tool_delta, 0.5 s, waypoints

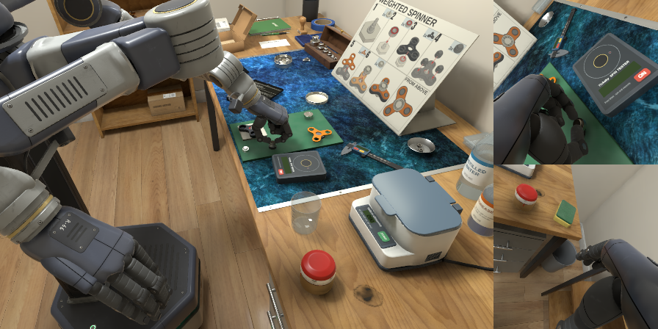R -184 408 246, 0 100 0, 97 0 -26, 96, tips 15 -12 123, 21 106 124, 4 106 125, -13 107 122, -28 104 102. L 44 562 746, 0 100 0, -100 0 2, 2, tips 17 -34 106, 18 -57 108, 6 -44 68, -9 -41 60, -21 -40 54. Base. Camera 594, -3 65 76, 100 5 0

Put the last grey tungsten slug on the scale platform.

R501500500 L319565489500500500499t500497499i501504498m500500499r499499499l500500499 B500500500
